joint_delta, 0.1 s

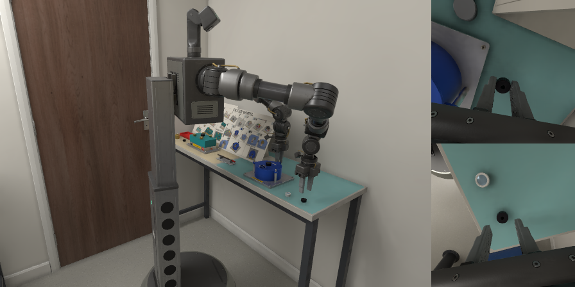R joints 84 46 -122 101 -55 -10 -139, 458 -359 66, -1 0 -100, 98 21 -1, 39. L joints 79 -8 -120 56 -60 6 93, 552 11 48, 0 0 -100, 91 41 0, 24. Torso joints 907. Base. Camera -313 -1297 639, 33 89 -30, 94 -34 1

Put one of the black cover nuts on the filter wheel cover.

L542521559570441482592490 B500500500
